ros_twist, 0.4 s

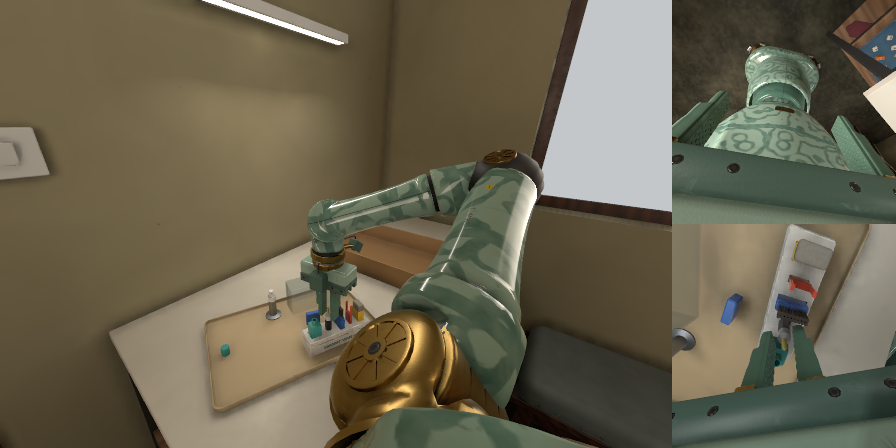R 250 -561 85, 0 -1 -100, -92 38 -1, 20. L 325 35 235, -12 -1 -99, 0 -100 1, 110. Base. Head -81 21. Camera 157 -92 470, 15 -92 -36, -99 -16 0

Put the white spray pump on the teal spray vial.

right_twist: {linear: {x: 0.051, y: -0.019, z: 0.112}, angular: {x: 0.00, y: 0.00, z: 0.43}}
right_gripper: {position: 0.020}
left_twist: {linear: {x: 0.000, y: 0.000, z: 0.000}, angular: {x: 0.00, y: 0.00, z: 0.00}}
left_gripper: {position: 0.110}
cmd_vel: {linear: {x: 0.000, y: 0.000}, angular: {z: 0.000}}
head: {pan: 0.00, tilt: 0.00}
